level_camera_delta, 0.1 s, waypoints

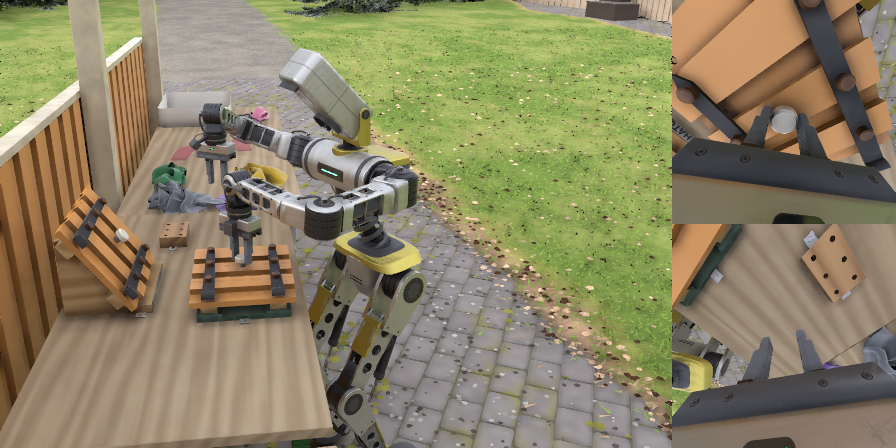R -360 625 1924, 0 100 0, -93 0 37, 34. L -244 729 1583, 1 100 0, 79 0 -61, 36. Base. Camera 818, 0 37 93, 100 -1 0

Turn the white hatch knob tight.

R499500500499500502500 L499500500500551501493 B500500500
